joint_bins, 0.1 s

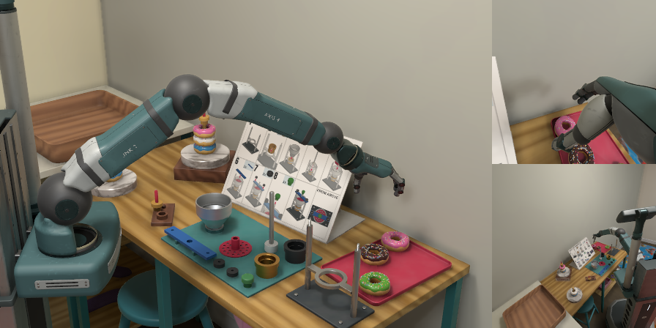R joints -15 48 70 14 34, 793 228 167, 16 38 -91, 98 -20 8, 83, tips 15 -2 124, 21 96 125, 4 96 125. Torso joints 595. Base. Camera 383 -1345 971, 4 91 -42, 100 -5 -1

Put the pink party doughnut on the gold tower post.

130 142 112 132 129 221 128 128 128 128 128 128 128 128 128 128 128 128 128
